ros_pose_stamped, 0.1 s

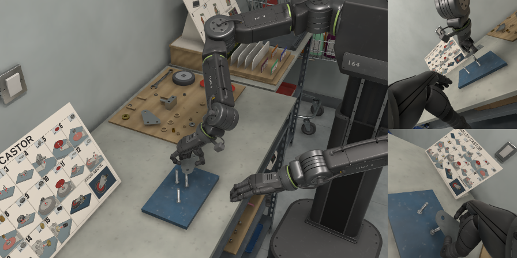R 543 -394 96, -2 0 -100, 48 -87 -1, 26, tips 13 14 91, 13 66 92, 5 38 53, -9 36 47, -19 36 43. L 589 -168 119, 12 -27 -96, -41 87 -29, 81, tips 13 10 103, 18 -89 104, 3 -90 105, -11 -90 102, -24 -88 86. Base. Camera 1316 101 938, -68 -41 -61, -52 85 0
right_pose: {position: {x: 0.5431, y: -0.3936, z: 0.0962}, orientation: {x: -0.968, y: -0.250, z: 0.009, w: 0.001}}
right_gripper: {position: 0.0257}
right_thumb: {thumb_x: 0.0131, thumb_y: 0.0137, thumb_z: 0.0910}
right_index: {index_x: 0.0131, index_y: 0.0660, index_z: 0.0918}
right_middle: {middle_x: 0.0055, middle_y: 0.0381, middle_z: 0.0530}
right_ring: {ring_x: -0.0085, ring_y: 0.0357, ring_z: 0.0472}
right_little: {little_x: -0.0189, little_y: 0.0356, little_z: 0.0426}
left_pose: {position: {x: 0.5889, y: -0.1676, z: 0.1195}, orientation: {x: -0.215, y: 0.965, z: -0.144, w: 0.032}}
left_gripper: {position: 0.0806}
left_thumb: {thumb_x: 0.0126, thumb_y: 0.0104, thumb_z: 0.1033}
left_index: {index_x: 0.0177, index_y: -0.0891, index_z: 0.1042}
left_middle: {middle_x: 0.0033, middle_y: -0.0896, middle_z: 0.1052}
left_ring: {ring_x: -0.0105, ring_y: -0.0901, ring_z: 0.1021}
left_little: {little_x: -0.0237, little_y: -0.0879, little_z: 0.0857}
base: {forward: 0.0000, left: 0.0000, turn_left: 0.000}

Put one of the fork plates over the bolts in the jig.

right_pose: {position: {x: 0.5697, y: -0.3936, z: 0.0924}, orientation: {x: -0.971, y: -0.239, z: 0.008, w: -0.002}}
right_gripper: {position: 0.0113}
right_thumb: {thumb_x: 0.0125, thumb_y: 0.0221, thumb_z: 0.0881}
right_index: {index_x: 0.0144, index_y: 0.0559, index_z: 0.0886}
right_middle: {middle_x: 0.0055, middle_y: 0.0381, middle_z: 0.0529}
right_ring: {ring_x: -0.0088, ring_y: 0.0350, ring_z: 0.0481}
right_little: {little_x: -0.0187, little_y: 0.0356, little_z: 0.0425}
left_pose: {position: {x: 0.5885, y: -0.1676, z: 0.1196}, orientation: {x: -0.215, y: 0.965, z: -0.144, w: 0.031}}
